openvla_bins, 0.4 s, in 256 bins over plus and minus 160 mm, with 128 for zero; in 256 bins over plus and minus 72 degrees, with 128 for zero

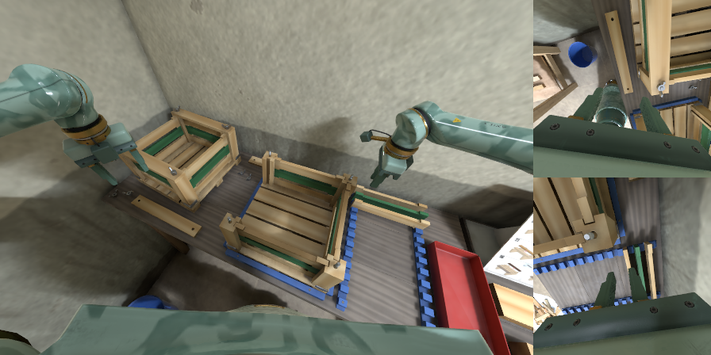R 344 8 565, 0 64 77, 39 -71 59, 23. L -362 -12 466, 0 64 77, 79 -48 39, 66. Base. Camera 1433, 0 -64 -77

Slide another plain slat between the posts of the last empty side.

179 172 157 128 128 128 54 128 128 128 128 128 128 153 128 128 128
